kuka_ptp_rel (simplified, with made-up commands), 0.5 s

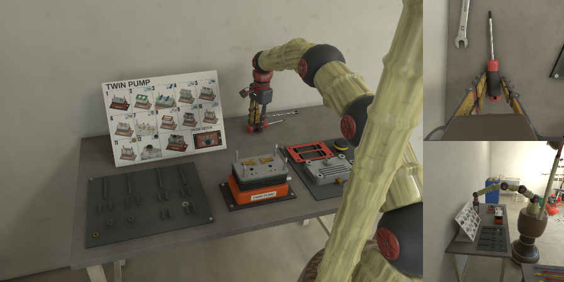R joints -3 58 14 44 0 64 72, 843 50 826, 0 1 -100, -93 -35 0, 37. Torso joints 175. Base. Camera -275 417 1582, 80 -12 -59, -15 -99 0

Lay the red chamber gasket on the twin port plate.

PTP_REL {A1 -0.04, A2 -0.24, A3 0.08, A4 0.21, A5 0.00, A6 -0.06, A7 0.04}
GRIP(50.1)
